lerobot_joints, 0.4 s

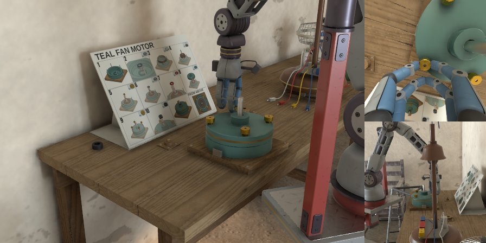R joints -22 20 117 0 43 -120, 748 177 106, 1 0 -100, -80 61 -1, 17, tips 18 -17 147, 18 17 147, -18 5 143, -18 -5 143. Torso joints 298. Base. Camera -348 608 530, 90 -23 -38, -26 -97 0
{"j1.pos": -22.3, "j2.pos": 19.7, "j3.pos": 117.1, "j4.pos": -0.3, "j5.pos": 42.7, "j6.pos": -120.2, "grip.pos": 14, "thumb_x.pos": 18.2, "thumb_y.pos": -16.7, "thumb_z.pos": 146.6, "index_x.pos": 18.4, "index_y.pos": 16.6, "index_z.pos": 146.5, "middle_x.pos": -18.4, "middle_y.pos": 5.4, "middle_z.pos": 143.1, "ring_x.pos": -18.4, "ring_y.pos": -5.3, "ring_z.pos": 143.1, "t1.pos": 297.9, "forward.pos": 0.0, "left.pos": 0.0, "turn_left.pos": 0.0}

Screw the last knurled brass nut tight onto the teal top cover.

{"j1.pos": -20.3, "j2.pos": 19.7, "j3.pos": 117.0, "j4.pos": -0.1, "j5.pos": 42.8, "j6.pos": -68.6, "grip.pos": 1, "thumb_x.pos": 18.9, "thumb_y.pos": 6.9, "thumb_z.pos": 135.2, "index_x.pos": 18.4, "index_y.pos": -15.7, "index_z.pos": 129.2, "middle_x.pos": -18.4, "middle_y.pos": -14.3, "middle_z.pos": 131.2, "ring_x.pos": -18.4, "ring_y.pos": 14.3, "ring_z.pos": 131.3, "t1.pos": 297.9, "forward.pos": 0.0, "left.pos": 0.0, "turn_left.pos": 0.0}
